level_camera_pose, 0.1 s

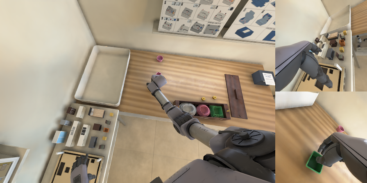R 136 889 437, 0 99 -12, -2 12 99, 14, tips 15 32 124, 22 62 125, 5 61 125, -11 40 66, -27 38 59. L -265 730 -144, -7 99 11, 51 12 -85, 96, tips 15 12 123, 26 -105 124, 5 -106 125, -16 -106 122, -40 -102 103. Base. Head -31 68. Camera 1731, 0 92 38, 100 0 0
R534722359500599488498512599014t500500500i500500500m500500500r500500500l500500500 L434683214493599511551512415096t500500500i500500500m500500500r500500500l500500500 B500500500 E500500

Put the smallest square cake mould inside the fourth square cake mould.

R534724359500599488498512599015 E501500
